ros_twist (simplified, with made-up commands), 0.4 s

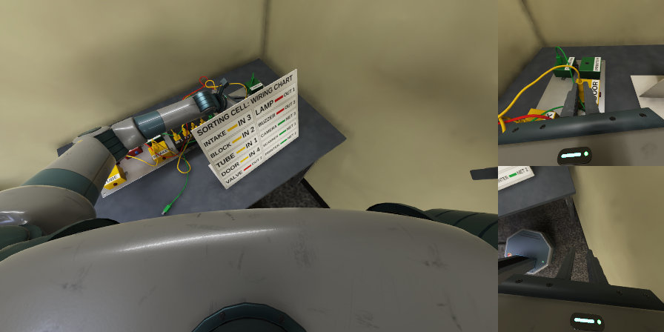R 227 -583 1098, 25 2 -97, 8 -100 0, 28. L 730 -15 867, 60 -58 -55, -69 -72 0, 13. Base. Head -3 66. Camera 111 -5 1469, 41 -2 -91, -5 -100 0

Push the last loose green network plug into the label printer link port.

right_twist: {linear: {x: 0.000, y: 0.000, z: 0.000}, angular: {x: 0.00, y: 0.00, z: 0.00}}
right_gripper: {position: 0.028}
left_twist: {linear: {x: -0.002, y: 0.000, z: 0.011}, angular: {x: 0.00, y: 0.00, z: -0.01}}
left_gripper: {position: 0.028}
cmd_vel: {linear: {x: 0.000, y: 0.000}, angular: {z: 0.000}}
head: {pan: 0.00, tilt: 0.00}
